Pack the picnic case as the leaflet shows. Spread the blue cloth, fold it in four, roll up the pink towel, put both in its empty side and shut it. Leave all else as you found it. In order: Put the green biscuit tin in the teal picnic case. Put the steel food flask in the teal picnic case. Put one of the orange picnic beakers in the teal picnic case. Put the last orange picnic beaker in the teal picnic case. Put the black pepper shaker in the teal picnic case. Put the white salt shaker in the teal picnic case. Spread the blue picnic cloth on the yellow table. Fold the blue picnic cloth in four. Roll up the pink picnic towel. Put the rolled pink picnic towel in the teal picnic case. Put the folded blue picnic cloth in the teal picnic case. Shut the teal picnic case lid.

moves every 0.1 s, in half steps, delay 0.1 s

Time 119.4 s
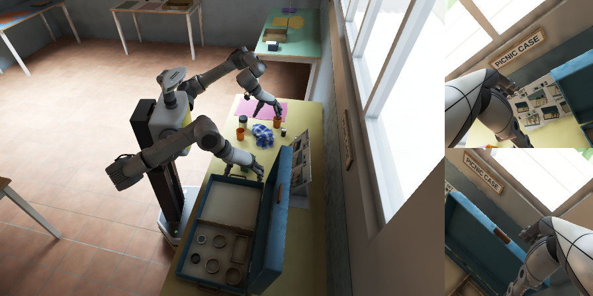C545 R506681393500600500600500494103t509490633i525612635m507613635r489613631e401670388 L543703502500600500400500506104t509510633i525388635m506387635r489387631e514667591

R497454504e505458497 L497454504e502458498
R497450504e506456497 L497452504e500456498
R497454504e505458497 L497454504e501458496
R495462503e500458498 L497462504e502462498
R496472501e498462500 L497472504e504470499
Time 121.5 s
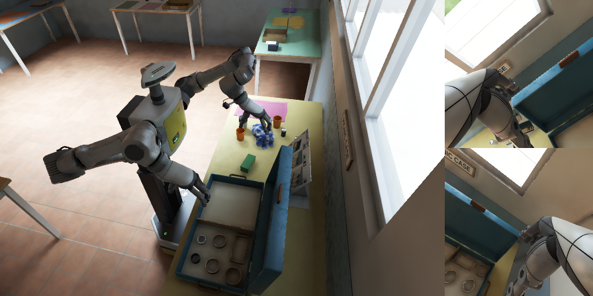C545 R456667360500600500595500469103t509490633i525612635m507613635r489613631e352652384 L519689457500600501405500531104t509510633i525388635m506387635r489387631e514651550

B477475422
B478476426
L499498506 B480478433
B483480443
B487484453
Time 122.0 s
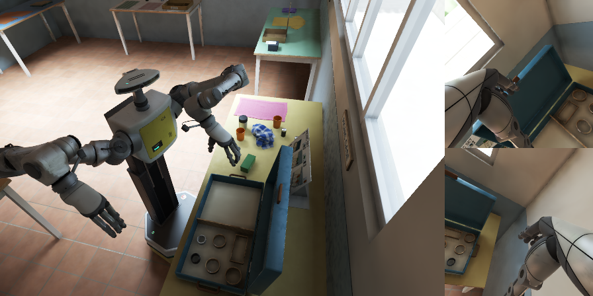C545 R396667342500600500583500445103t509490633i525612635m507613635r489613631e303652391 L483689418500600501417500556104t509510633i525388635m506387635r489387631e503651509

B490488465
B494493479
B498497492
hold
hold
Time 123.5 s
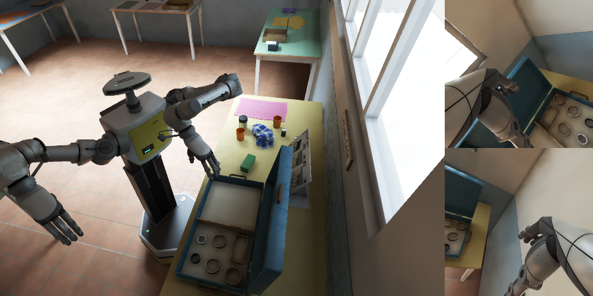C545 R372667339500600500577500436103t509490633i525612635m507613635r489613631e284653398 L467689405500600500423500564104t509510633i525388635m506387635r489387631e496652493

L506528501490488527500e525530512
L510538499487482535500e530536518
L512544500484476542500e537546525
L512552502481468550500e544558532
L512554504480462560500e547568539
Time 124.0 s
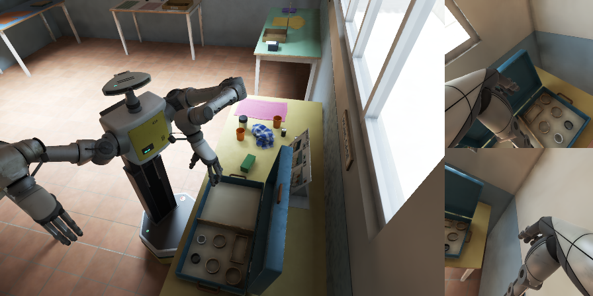C545 R372667339500600500577500436103t509490633i525612635m507613635r489613631e284653398 L467697404476596488417486554104t509510633i525388635m507387635r489387631e503660498

L515558506480456568500e548576547
L519558509481448576500e549584557
L524558514484440585500e545590565
L529558520487434591500e542594577
L539558528492428598500e534594586
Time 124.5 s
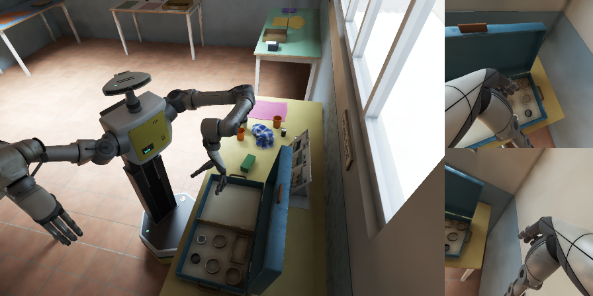C545 R372667339500600500577500436103t509490633i525612635m507613635r489613631e284652398 L470711403437563454423441524104t509510633i525388635m507387635r489387631e515679511

L548558535497420605500e527594595
L559560543501416611500e518596603
L567566552504412616500e509592610
L576572563510410618500
L582578576513408623500
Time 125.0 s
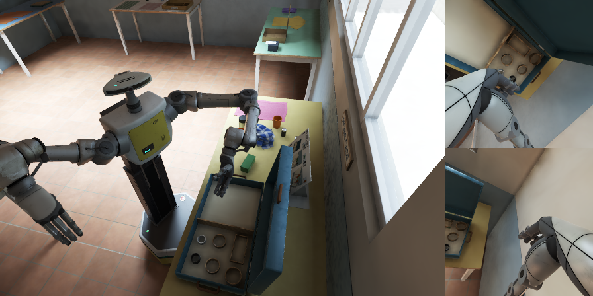C545 R372667339500600500577500436103t509490633i525612635m507613635r489613631e284653398 L481723408451509413489401496104t509510633i525388635m506387635r489387631e521702537

L585586589513406625500
L583594600513404625500
R497498504 L580600610513406625500e461546618
L572604621511406623500e456534615
L565606630508404618500e451524608
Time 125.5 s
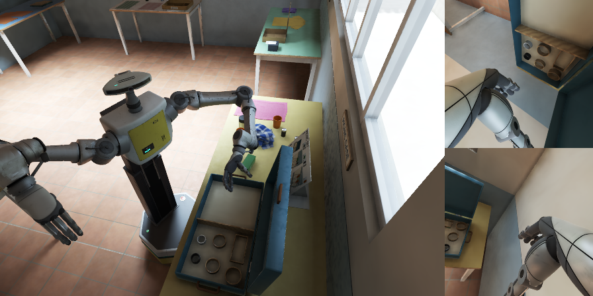C545 R372667339500600500577500436103t509490633i525612635m507613635r489613631e284653398 L506744429531510405582446522104t509510633i525388635m506387635r489387631e515716569

L554604637505404612500
L543598641502406603500
L534592644499406595500e450484584
L526586645498406587500e454474572
L517576642495410576500e459464559
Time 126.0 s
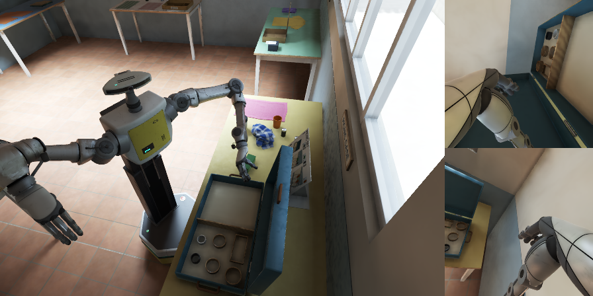C545 R372667339500600500577500436103t509490633i525612635m507613635r489613631e284652398 L522776469556570455539526588104t509510633i525388635m506387635r489387631e501718595

L511568637495414566500e463462551
L506558630494418554500e468462540
L501550623496424546500
L496540613495432536500
L494532600496440528500
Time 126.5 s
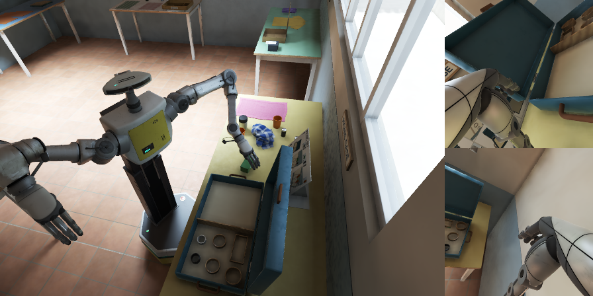C545 R372667339500600500577500436103t509490633i525612635m507613635r489613631e284653397 L524794505529594484452529582104t509510633i525388635m506387635r489387631e491708609

L494524586499448522500
L494516572500456516500
L494512556501466510500
L495508538499478506500
L495504520499488504500
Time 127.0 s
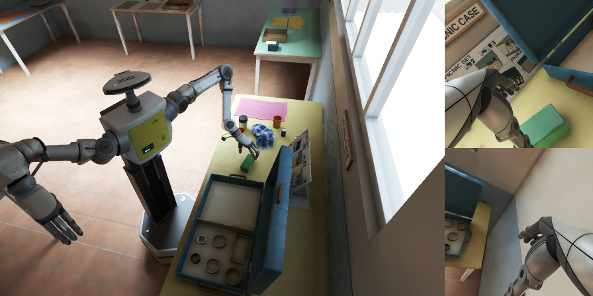C545 R372667339500600500577500436103t509490633i525612635m507613635r489613631e284653397 L522800527516598491416519552104t509510633i525388635m506387635r489387631e486702613

L499500508
L498498502
hold
L498498502
L500500502t500498500i500502500m500502500r500502500
L500514500t501495501i500505501m500505500r500505500e504514499
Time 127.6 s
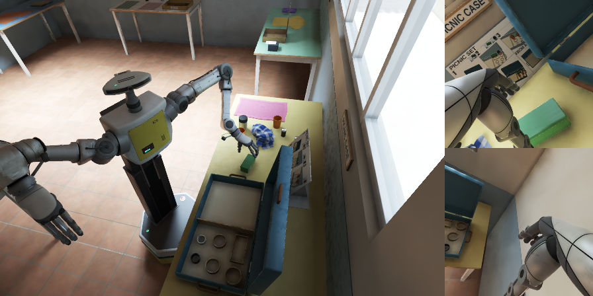C545 R372667339500600500577500436103t509490633i525612635m507613635r489613631e284653397 L522801529515598492413517547104t509510633i525388635m506387635r489387631e486701614

L501530496t501492500i500508500m500508500r500508500e506534497
L503546494t501491500i500509500m500510500r500510500
L505556497t502490500i500509500m500510500r500510500
L505558497t502490500i500509500m500511500r500510500
L505554497t501495500i500505500m500505500r500505500
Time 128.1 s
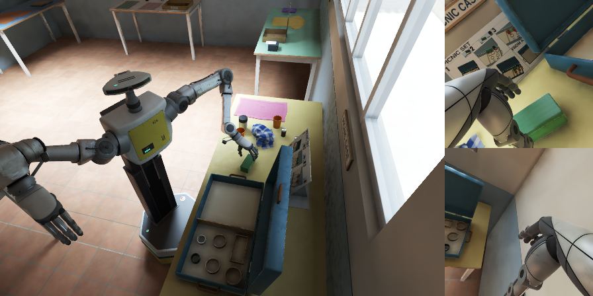C545 R372667339500600500577500436103t509490633i525612635m507613635r489613631e284653397 L523810528515599492413517547082t511498634i525400635m506400635r489399631e486710613

L505544497t501496500i500504500m500505500r500505500
L502532498t500495500m500501500
L500516498t501487500i500506500m500504500r500502500
L500504500t500499500i500500499m500501500
Lt499504500i500499500
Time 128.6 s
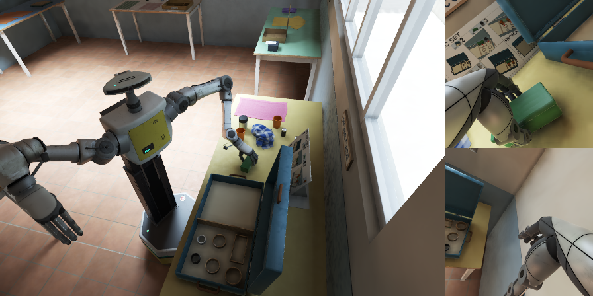C545 R372667339500600500577500436103t509490633i525612635m507613635r489613631e284653397 L524820527515599492413517547066t512489634i525407636m506407635r489407631e486721612

Lt500501500i500502500m500502500r500502500
Lt501494500i500507500m500505500r500505500
Lt502490500i500510500m500509500r500508500
Lt501496500i500505500m500510500r500510500
Lt500499500i500501500m500499500r500505500
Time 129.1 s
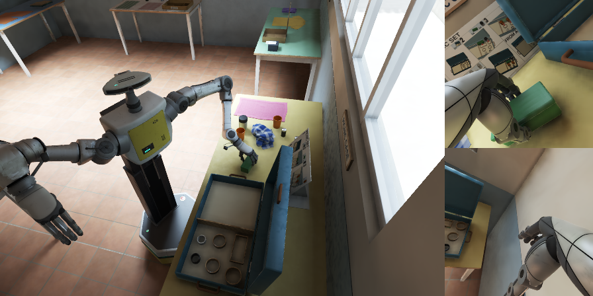C545 R372667339500600500577500436103t509490633i525612635m507613635r489613631e284653397 L524820527515598492413517547056t513485634i525412635m506412635r489411631e486721612

Lt501487498i500505499m500500499r500501500
Lt502475496i499510499m500503499r500502500
Lt503469493i499515498m500508498
L498496502t502471494r500504499
L498484502t502471494i499518497m500510498
L500468498t502471493
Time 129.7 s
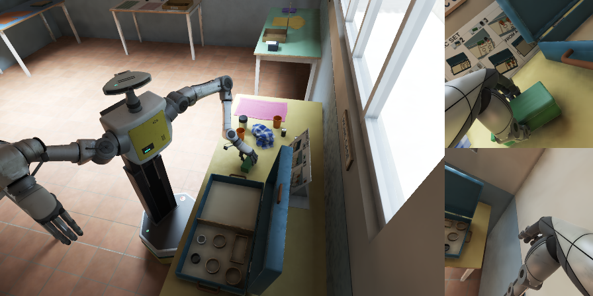C545 R372667339500600500577500436103t509490633i525612635m507613635r489613631e284653397 L524820527515599492413517547052t513482634i525414635m506414635r489413632e486721612

L500444484500498500500t502470493i499517497e515458494
L499426465t502470493
L500422439500496498500t502470493
L499430419t502470493
L497442405500498500500t502470493
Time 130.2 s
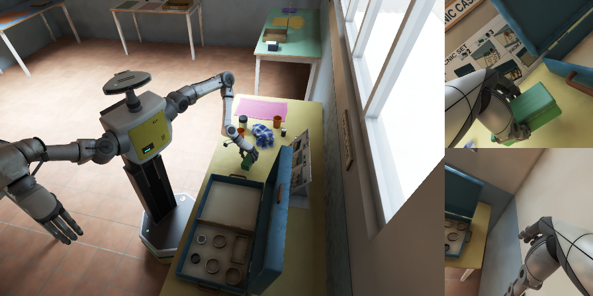C545 R372667339500600500577500436103t509490633i525612635m507613635r489613631e284653397 L524808523515599492413517546052t513483634i525415635m507415635r489414631e489713610

L496454398500498500500t502470493
L493470394t502470493e544566429
L489480389500498500500t502470493e544576415
L487490389500496500500t502470493e540582405
L483494389t502470493e533580396
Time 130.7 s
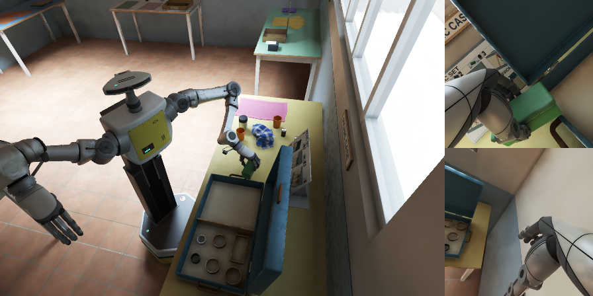C545 R372667339500600500577500436103t509490633i525612635m507613635r489613631e284653397 L524797494515599493412517544052t513483634i525415635m507415635r489414631e499727595

L481498390498496498500t502470493e527572391
L481500390498496498500t502470493e522566386
L481502390498496500500t502470493e517558381
L481500390500496500500t502470493e511550380
L481498392500496500500t502470493e505542379
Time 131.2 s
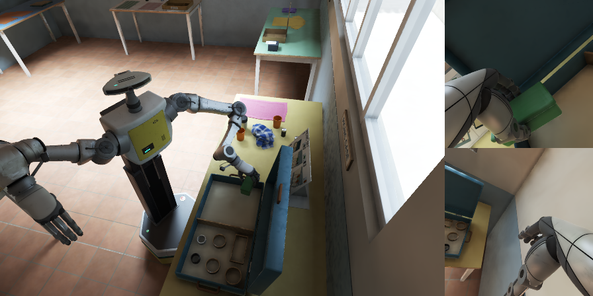C545 R372667339500600500577500436103t509490633i525612635m507613635r489613631e284653398 L520797465516599493410517540052t513483634i525415635m507415635r489414631e506746566

L479500392500496500500t502470493e499534379
L479500392498496500500t502470493e493528380
L479498392498494500500t502470493e486522381
L477498394498494500500t502470493e480516382
L477498394498494498500t502470493e476510384
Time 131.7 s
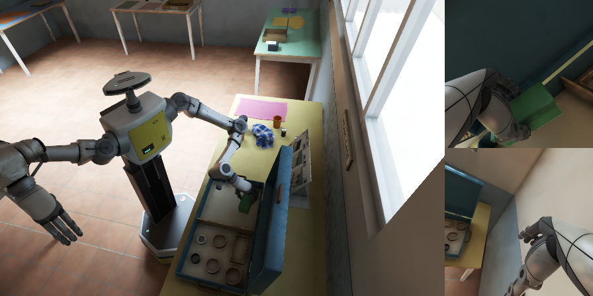C545 R372667339500600500577500436103t509490633i525612635m507613635r489613631e284653398 L515798436516599494408517536052t513483634i525415635m507415635r489414631e506754535

L477498394498494498500t502470493e470504385
L477498394498494500500t502470493e465500386
L477498394498494500500t502470493m500508499e459494387
L475500393498494500500t502470493e453490388
L475504393498494500500t502470493e445486389
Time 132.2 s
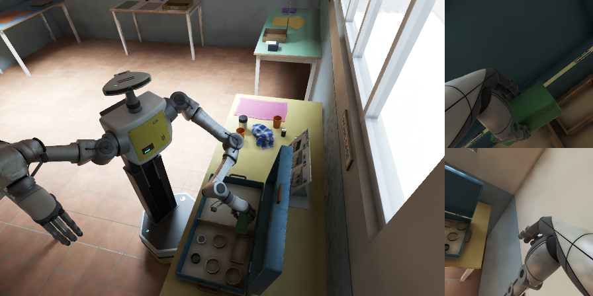C545 R372667339500600500577500436103t509490633i525612635m507613635r489613631e284653398 L510798410516599495407517532052t513483634i525415635m507415635r489414631e498755505

L476514400498494500500t502470493e438486394
L479534416498492500500t502470493
L484552439498494500500t502470493
L492554469498496500500t502470493
L499538492t502470493
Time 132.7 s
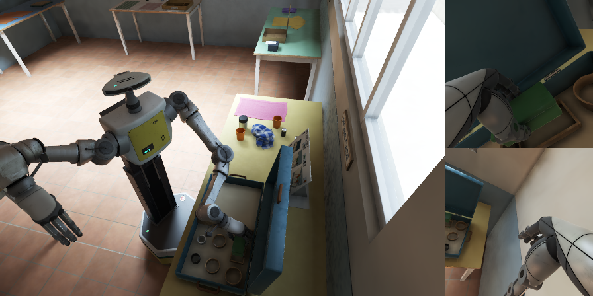C545 R372667338500600500577500436103t509490633i525612635m507613635r489613631e284652398 L503805383516599497405517525052t513483634i525415635m507415635r489414631e482753481

L501520504t502470493
Lt502470493
Lt502470493
Lt502470493
Lt502470493
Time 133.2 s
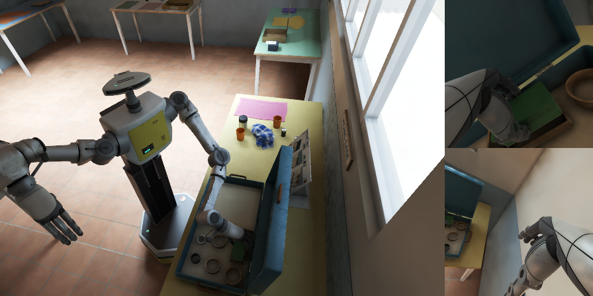C545 R372667339500600500577500436103t509490633i525612635m507613635r489613631e284652398 L503811382517599496405517524052t513483634i525415635m507415635r489414631e479755479

Lt502470493
L501496506t502470493
Lt502470493
Lt502470493
L499496504t502470493
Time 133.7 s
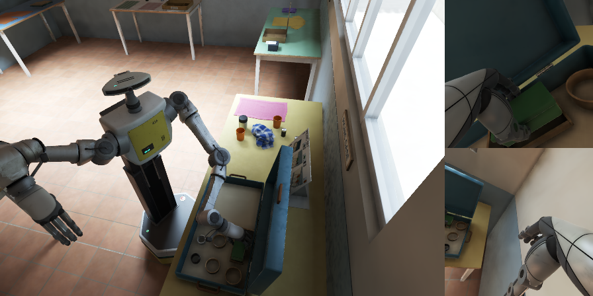C545 R372667339500600500577500436103t509490633i525612635m507613635r489613631e284652398 L503811382517599496405517525052t513483634i525415635m507415635r489414631e479755480

Lt502470493
Lt502470493
L499498506t502470493
L497502508t502470493
L495504507t502470493
L495506505t502470493
L497506504t502470493
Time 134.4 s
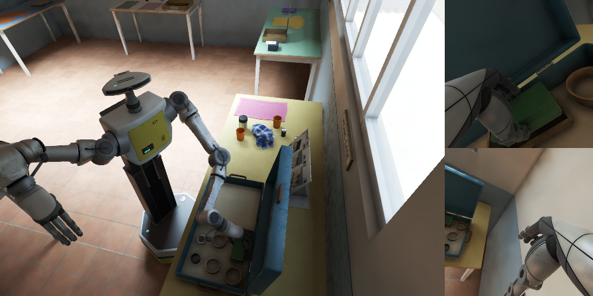C545 R372667339500600500577500436103t509490633i525612635m507613635r489613631e284652398 L503811383517599496405517525052t513483634i525415635m507415635r489414631e479756480

L499506504t502470493
L499506504t502470493
L499508504t502470493
L500508502t502470493
L500506502t502470493
